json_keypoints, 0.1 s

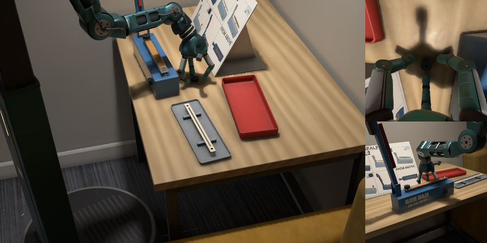R 478 -73 21, -2 -5 -100, -65 76 -3, 54, tips 0 -35 152, 31 18 152, -31 18 153. Base. Camera -358 -1425 1056, 39 69 -61, 85 -53 -5
{"arm": {"points": [479.7, -66.8, 140.8, 501.9, -101.1, 22.1, 453.5, -44.9, 19.9], "thumb": [0.0, -35.3, 152.2], "index": [30.8, 17.8, 152.3], "middle": [-30.5, 17.6, 152.6]}, "base": [0.0, 0.0, 0.000]}

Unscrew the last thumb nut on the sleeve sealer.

{"arm": {"points": [479.8, -66.1, 153.3, 502.0, -100.3, 34.6, 453.5, -44.4, 32.5], "thumb": [0.0, -35.0, 151.8], "index": [31.1, 17.6, 152.2], "middle": [-30.8, 17.4, 152.5]}, "base": [0.2, 0.0, 0.000]}
